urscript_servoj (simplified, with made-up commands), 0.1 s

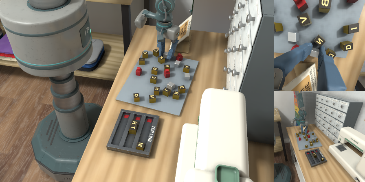R joints 2 54 116 0 10 -65, 492 -17 785, 0 0 -100, -89 46 0, 23. Torso joints 266. Camera 489 -1059 1581, -8 71 -70, 100 9 -2
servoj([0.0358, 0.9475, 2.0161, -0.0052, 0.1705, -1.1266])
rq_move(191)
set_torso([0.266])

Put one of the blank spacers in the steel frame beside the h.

servoj([0.0357, 0.9328, 2.0242, -0.0054, 0.1771, -1.1264])
rq_move(255)
